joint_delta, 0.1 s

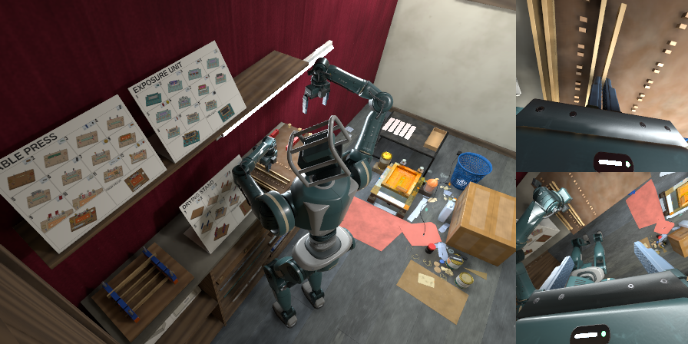R joints 163 35 -129 84 -38 108 -143, 372 -238 498, 0 0 -100, 0 -100 0, 110. L joints 78 -3 -91 60 -100 83 83, 504 -65 43, 1 0 -100, 33 -94 0, 5. Torso joints 426. Base. Camera -550 663 1430, 57 -35 -74, -54 -84 -1

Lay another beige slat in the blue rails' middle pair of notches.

L528523515552516530514495 B500500500
